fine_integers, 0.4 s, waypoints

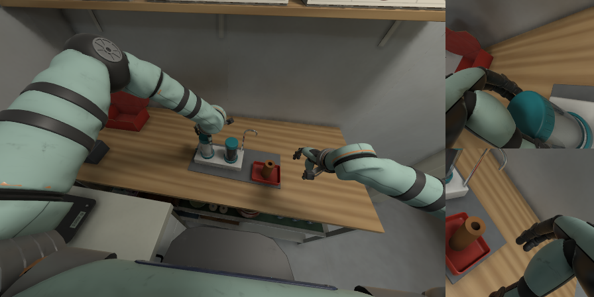R 385 -233 214, 0 -1 -100, 99 14 0, 67, tips 12 -1 104, 18 78 106, 4 79 105. L 524 137 170, 0 -1 -100, -69 -72 1, 68, tips 12 1 105, 18 -79 105, 4 -80 106. Base. Head 6 50. Camera 89 8 666, 61 7 -79, 10 -99 0
38496,-23330,21377,20629,23656,-90,6657,1248,-59,10450,1822,7838,10595,358,7880,10548,52444,13675,16985,29020,-11728,41,6821,1243,113,10458,1750,-7947,10543,396,-7988,10566,0,0,0,1037,8733

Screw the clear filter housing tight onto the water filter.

38472,-23381,21368,20630,23662,-71,6628,1253,-54,10451,1819,7854,10593,363,7813,10535,52187,13506,16890,31414,946,-112,6828,1245,105,10460,1748,-7942,10542,394,-7968,10566,25,20,1,1033,8732
